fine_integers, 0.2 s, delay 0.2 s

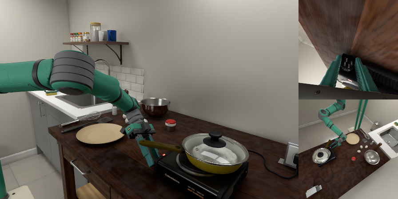R 501 488 37, 76 -18 -63, -1 96 -28, 36. Camera 933 3 459, -67 69 -25, 71 70 2
50079,48782,3657,-1590,22615,-3204,3630

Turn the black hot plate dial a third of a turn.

50066,48901,3782,-2743,22121,-5756,0
